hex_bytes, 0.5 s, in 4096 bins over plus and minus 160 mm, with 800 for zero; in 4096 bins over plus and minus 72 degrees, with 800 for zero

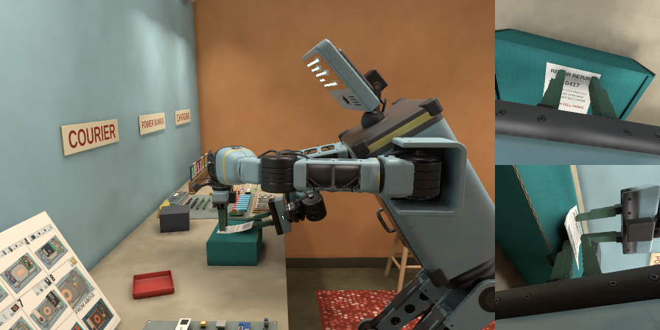R -3 396 1261, -96 25 11, -25 -97 2, 14. L -94 406 1280, -1 100 0, 10 0 99, 36. Base. Camera 494, -1 16 99, 100 4 0

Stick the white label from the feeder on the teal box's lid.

7968016368D68827BDDF57F98007F48058017FFAC8800800800
